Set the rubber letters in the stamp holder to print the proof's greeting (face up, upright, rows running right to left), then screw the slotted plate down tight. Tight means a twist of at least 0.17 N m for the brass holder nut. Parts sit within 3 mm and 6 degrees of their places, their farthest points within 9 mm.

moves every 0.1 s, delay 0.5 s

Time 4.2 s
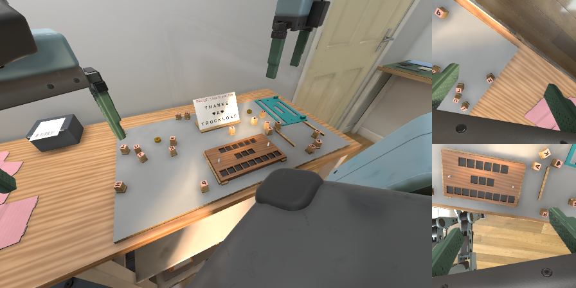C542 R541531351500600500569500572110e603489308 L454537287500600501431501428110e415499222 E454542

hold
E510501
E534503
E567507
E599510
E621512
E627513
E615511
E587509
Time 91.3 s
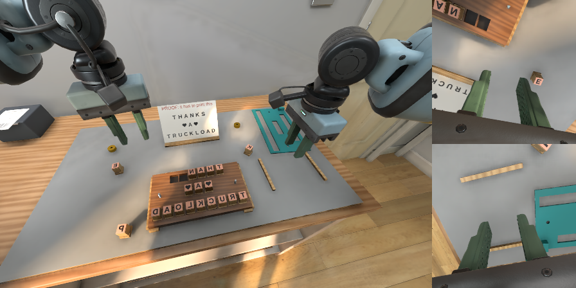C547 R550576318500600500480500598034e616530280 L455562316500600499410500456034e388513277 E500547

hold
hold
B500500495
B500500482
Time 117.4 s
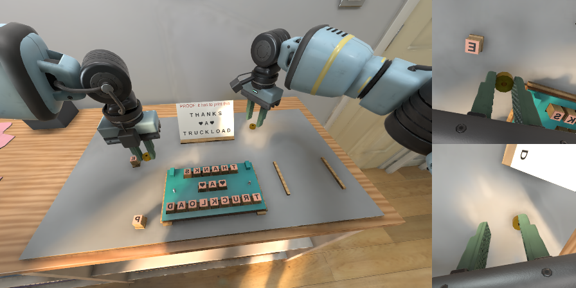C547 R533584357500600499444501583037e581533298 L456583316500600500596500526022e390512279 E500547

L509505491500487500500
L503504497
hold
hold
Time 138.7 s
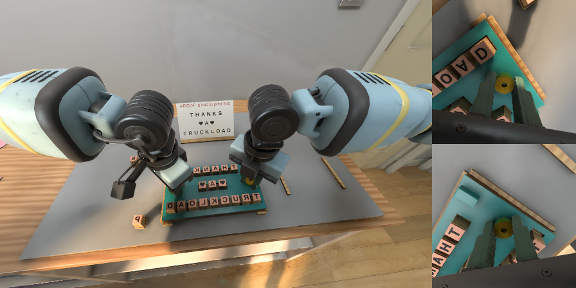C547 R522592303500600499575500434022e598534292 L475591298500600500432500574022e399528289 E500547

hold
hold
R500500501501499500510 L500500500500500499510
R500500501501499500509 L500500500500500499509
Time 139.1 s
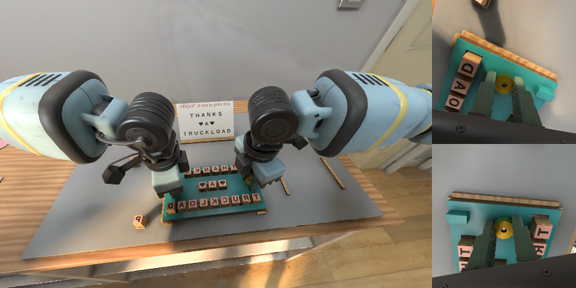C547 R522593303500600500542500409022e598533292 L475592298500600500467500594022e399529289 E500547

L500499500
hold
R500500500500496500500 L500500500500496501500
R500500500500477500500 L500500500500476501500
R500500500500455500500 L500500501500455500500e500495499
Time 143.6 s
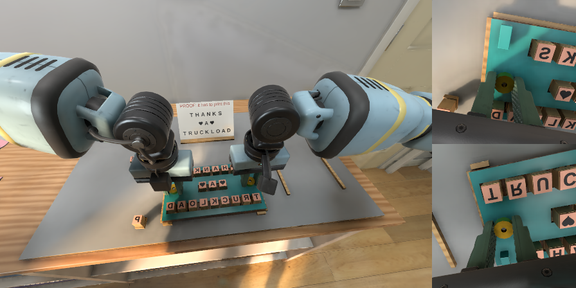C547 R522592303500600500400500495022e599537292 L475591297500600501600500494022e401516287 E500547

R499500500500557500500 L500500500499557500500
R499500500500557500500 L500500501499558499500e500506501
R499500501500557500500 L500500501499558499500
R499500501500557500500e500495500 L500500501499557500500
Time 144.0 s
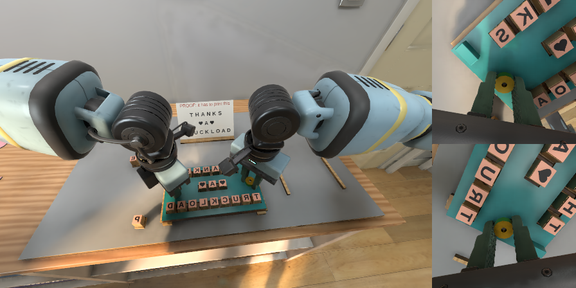C547 R522592303500600500431500572022e599537292 L474591298500600500561500421022e399519287 E500547

R499500501500557500500 L500500501499557500500e500504501
R499500501500558500500 L501500500499558500500
R499500501500558500500 L501500500499557500500
R500500501500558501500 L501500500499557500500e499504501
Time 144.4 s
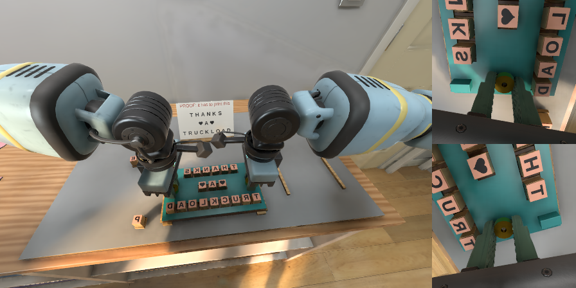C547 R522593303500600500507500600022e599536292 L474591298500600500482500402022e399522288 E500547

R500500501500557501500 L501500500499557500500
R500500501500558500500e499496500 L501500500499558500500
R500500501500558500500 L501500500499558500500e500504501
R500500501500557500500 L501500500499557500500
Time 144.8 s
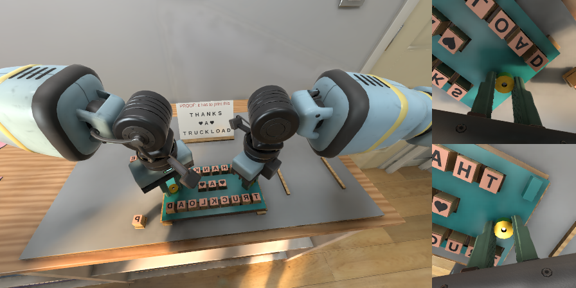C547 R522592303501600500579500561022e598535292 L474591298500600501414500448022e398524288 E500547

R500500501500557500500 L501499499499557500500e501504501
R500500501500554500500 L501499499499554500500
R500499501500534500500e502495499 L501499500500534499500
R500499501500513500500 L500499500500513499500
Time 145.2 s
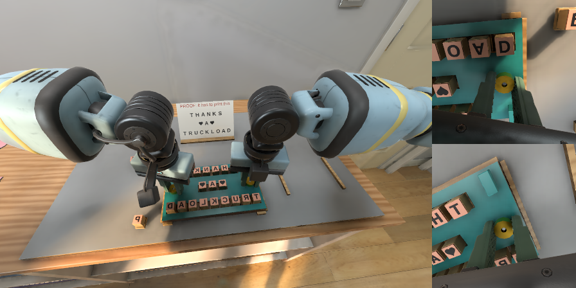C547 R522593303500600500598500480022e598534292 L475591298500600500405500530022e399527289 E500547

hold
R500500501 L500500500
R500500501500500500510 L500500500500500500510
R500499501500500500509 L500499500499500500509
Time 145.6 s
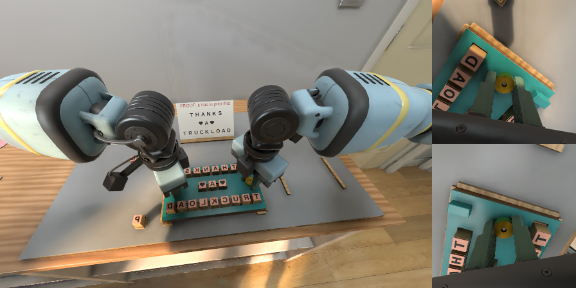C547 R522592303500600500560500420022e598533292 L475591298500600500449500586022e399529289 E500547

hold
hold
R500501500500496500500 L500501500500496500500
R500501500500476500500 L500501500501476500500
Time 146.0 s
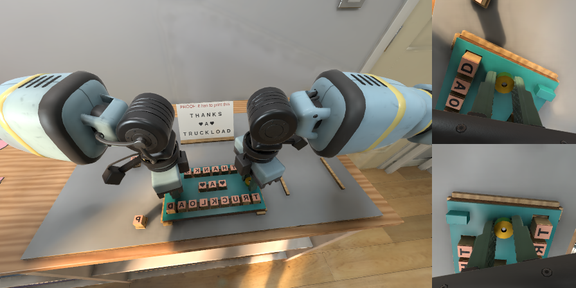C547 R522593303500600500542500409022e598533292 L475592298500600501468500595022e398530289 E500547

R500500500500455500500e501503500 L500500501501455501500e501495499
R500500499500445500500 L499500501500445501500
R501500499500443500500 L499499500500443500500e501495499
R500499500500443500500 L499499500501443500500
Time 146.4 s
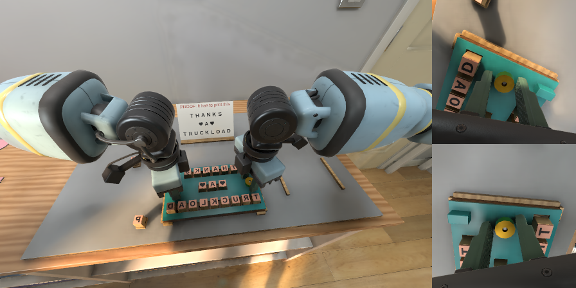C547 R522593303500600500542500409031e598533292 L475592298500600500468500595031e399530289 E500547

R500500500500443500500e501501500 L499500500500443500500e500494499
R500501500500442500500 L499501500500442500500
R500500500500443500500 L499500500501443500500
R500500500500443500500e500502500 L499501499500443500500e499494498
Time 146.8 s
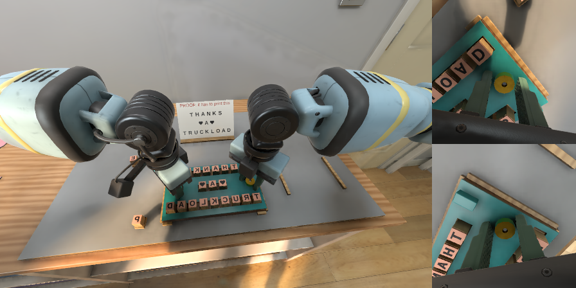C547 R522592303500600500583500444031e598533292 L475591298500600500423500564031e399527289 E500547

R500500500500442500500 L499500499500442500500
R500500500500442500500 L499499499500442501500
R500500500500443500500e500501500 L500500499500443501500e500493499
R500500500500443500500 L500500500501443500500
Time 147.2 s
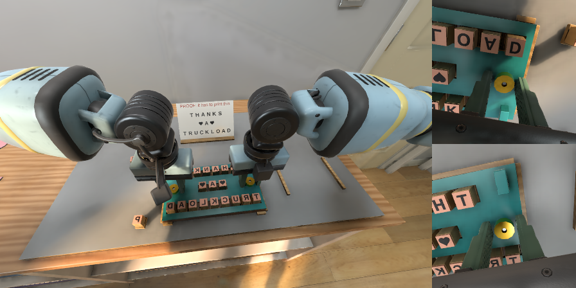C547 R522593303500600500597500525031e598535292 L475591298500600500401500485031e399526288 E500547

R500500500500443500500 L500500499501443500500
R500501500500443500500e500501500 L500500498500443500500e502495499
R500500500501442500500 L501500499500443500500
R500500500501442500500 L501500500500443501500e502491499
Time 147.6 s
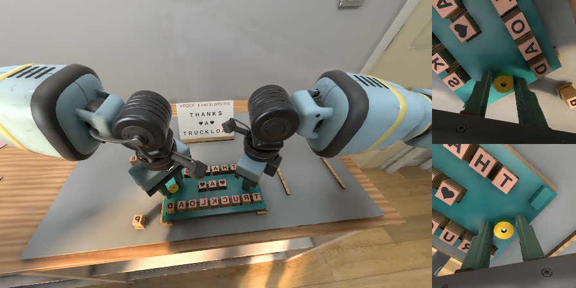C547 R522592303500600500545500589031e598536292 L474591298500600500446500416031e399523288 E500547

R500500500500443500500 L500500500500442501500
R500500501500443500500e500500500 L501500500501442500500
R500500500500443500500 L501500499501443500500
R500500500500443500500 L501500499500443501500e504493500
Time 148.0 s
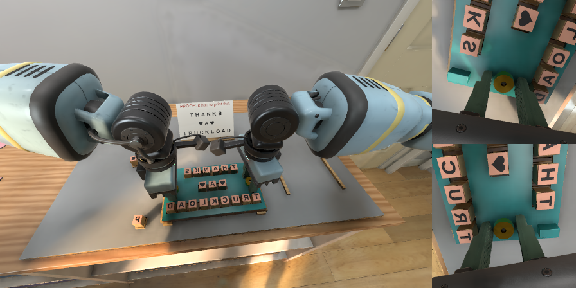C547 R522593303500600499463501593031e598537292 L474591298500600500527500404031e399521287 E500547

R500500500500443500500 L501500500500443501500
R500500501500443501500e501500500 L501500501501443500500e503489498
R500500500500442500500 L501500501501442500500
R500500500501442500500 L501499501500442500500
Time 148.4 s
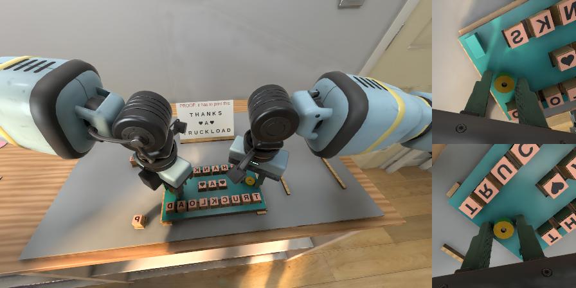C547 R522592303500600500406500534031e598537292 L475591297500600500590500456031e400518287 E500547

R500500500500446500469e500501500 L500500501500446500469
R501500500500466500500 L500501500500466500500
R500500500 L500500500500488500500
L500500500
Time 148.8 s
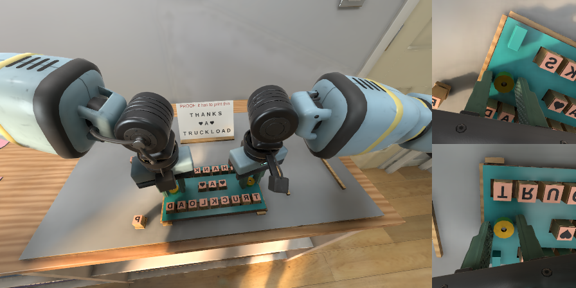C547 R522593303500600500408500462031e598538292 L475591297500600500596500528031e401515287 E500547

R500500500500504500500 L500500500500504500500
R500500500500524500500 L500500499500524500500
R500500500500545500500 L500500499499545500500e498505501
R500500500500555500500e500497500 L499500499499555500500
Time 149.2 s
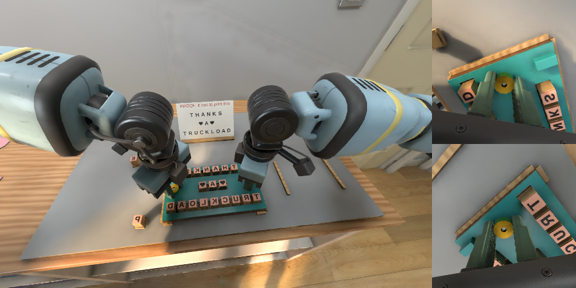C547 R522593303500600500465500406022e598539292 L475591298500600500545499589022e403512286 E500547

R500500500500557500500 L499500499500557500500
R500500500500557500500 L499500499500557500500
R500500500500557500500e501498500 L499500499499557500500e496506501
R500500500500558500500 L499500499499558500500
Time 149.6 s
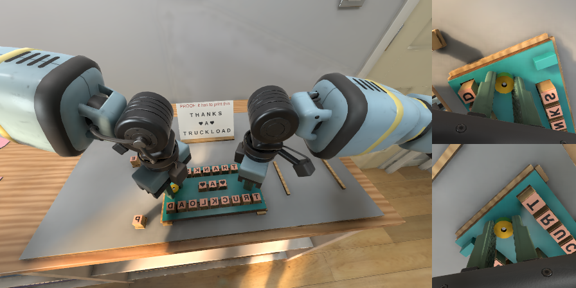C547 R522593303500600500453500411022e598539292 L475591298500600500556499583022e402513286 E500547

R500500500500557500500 L499500500499557500500
R500500500500557500500e500497500 L499500500499557500500e497507501
R499500500500557500500 L499500500499557499500
R499500500500557500500 L499500500499557499500
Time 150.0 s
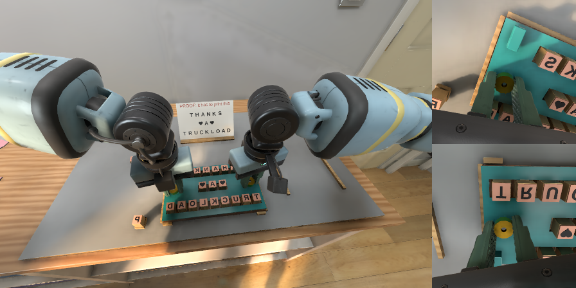C547 R522593303500600500403500474022e598538292 L475591297500600500599500515022e401516287 E500547

R499500500500558501500e501497500 L499500501499558499500e498506501
R499500500500558501500 L500500501499558500500
R499500500500558500500 L500500501499558500500
R499500501500557500500e500498500 L500500501499557499500e498505500
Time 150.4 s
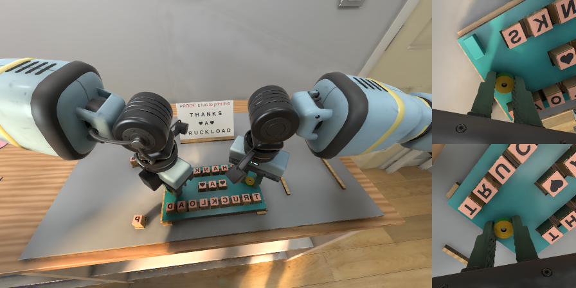C547 R522593303500600500411500546022e598537292 L474591298500600500583500444022e400519287 E500547

R499500501500557500500 L500500501499557499500
R499500501500557500500 L500500501499557500500
R499500501500557501500e500497500 L501500501499557500500e500504502
R499500501500557501500 L501500500499557500500
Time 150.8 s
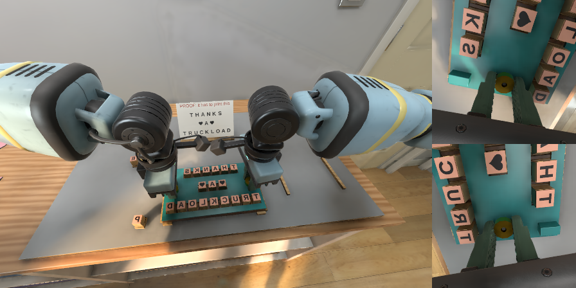C547 R522593303500600500487500599022e598536292 L474591298500600500503500400022e399522288 E500547

R500500501500558500500 L501500500500558500500
R500500502500558500500e500497500 L501500500499558500500e499503501
R500500502500558500500 L501500500499558500500
R500500502500558500500 L501500500499558500500
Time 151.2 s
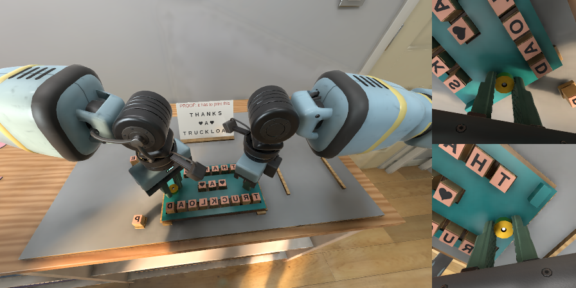C547 R522593303501600500565500576022e598536292 L474591298500600500427500432022e398524288 E500547

R500500501500558500500e502497499 L501500500500558499500e501504500
R500500500500558500500 L501500500500558499500
R499500500500554500500 L501500499500554500500
R499500500500535500500 L501500499500535500500
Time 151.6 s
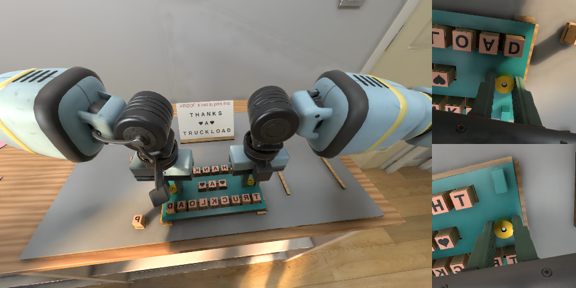C547 R522593303500600500600500502022e598534292 L475591298500600500400500509022e399526288 E500547

hold
hold
hold
R500500501500501500510 L500500500499501500510
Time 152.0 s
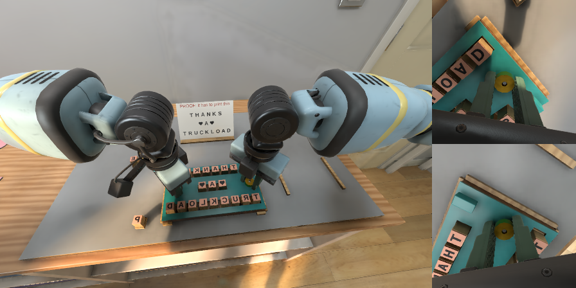C547 R522593303500600500568500427022e598534292 L475591298500600500440500580022e398528289 E500547

R500500501500501500508 L500500500499501500508
R500500500 L500500500500500500500
hold
R500500500501488500500e500497500 L499500500500488500500e499496500
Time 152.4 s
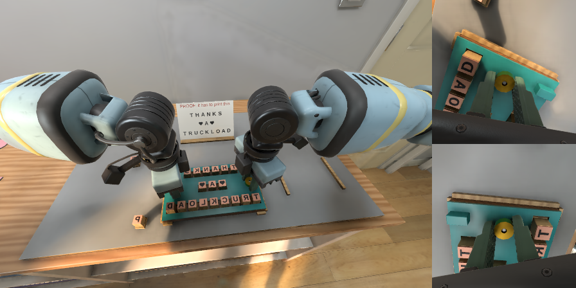C547 R522593303500600499543499410023e598534292 L475591298500600501467499594023e399530289 E500547

R500500500501467500500 L499500500500467500500
R500500500500452500500 L499500501500452500500
R500500500500447500500e501502500 L500500501500448500500e501496500
R500500500500459500469 L500500501500459501469
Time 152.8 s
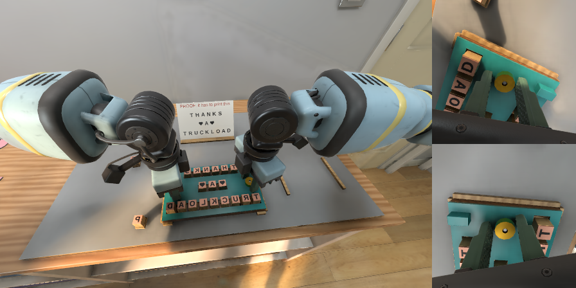C547 R522593303500600499542499409031e598534292 L475591298500600500468500595031e399530289 E500547

R500500500500479500500 L500500500500479501500
R500500500
hold
R500500500500512500500 L500500499500512499500
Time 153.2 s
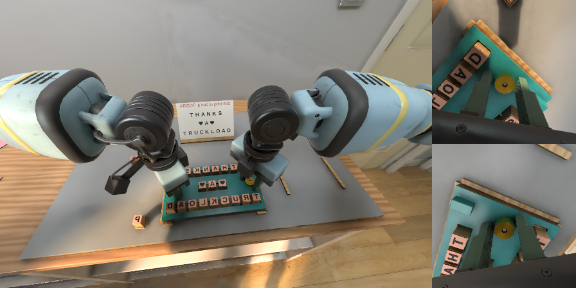C547 R522593303500600500575500434031e598534292 L475591298500600500433500574031e398528289 E500547

R500500500500533500500 L500500499500533499500e498501499
R500500500500548500500e499496500 L501500500500549500500
R499500500500553500500 L501500500500553500500
R500500500500541500500 L501500500500541500500
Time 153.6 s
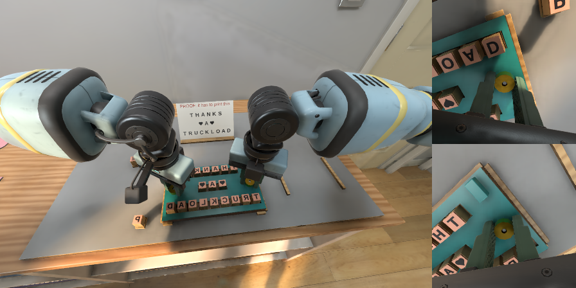C547 R522593303500600500594500466023e598534292 L475591299500600500410500543023e399527289 E500547

R499500501500522501500 L500500499500521500500
R500500501 L500500500500507500500
hold
hold
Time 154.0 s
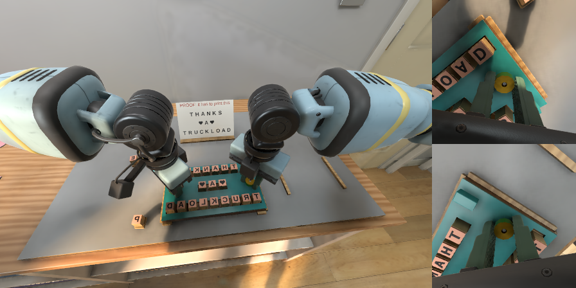C547 R522592303500600500573500432023e598533292 L475591298500600500435500576023e399527289 E500547

R500500501500500500510 L500500500500500500510
R500500501500500500508 L500500500500500500508
hold
hold
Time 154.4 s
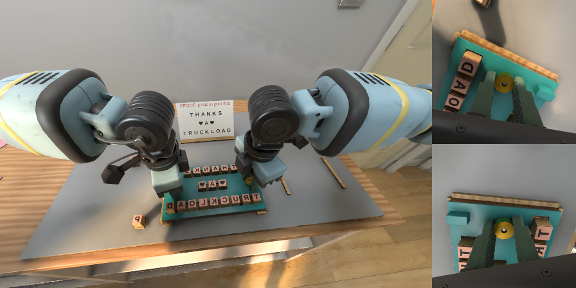C547 R522593303500600500542500409023e598533292 L475591298500600500467500594023e399529289 E500547

R500496500 L500496500
R500488499 L500488500
R501477500 L498477500
R504466501e503480496 L496467501500498500500e496482494
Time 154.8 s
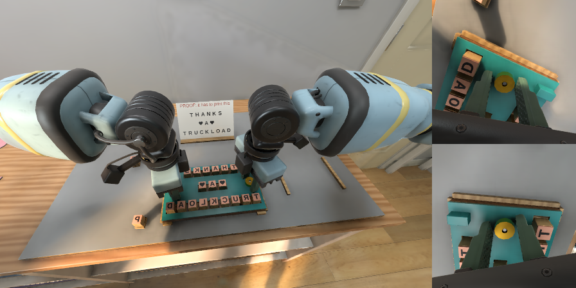C547 R522592303500600500542500409031e599533292 L475591298500600500467500594031e399529289 E500547

R513461506e510478491 L487461504500495500500e487478488
R526459512 L474459507500490500500
R537466516500500500535 L462466509499486500535
R543476519 L454477511499483500500
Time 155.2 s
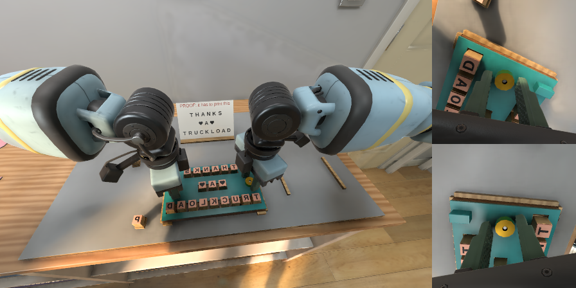C547 R522590303500600500542500409031e599532292 L475589298500600500467500595031e399528289 E500547

R546487521 L451488512500481500500e466502472
R547495522 L451495512500481500500e469504472
R541499519 L458499511500484501500e475504476
R531501514 L469500508500488501500
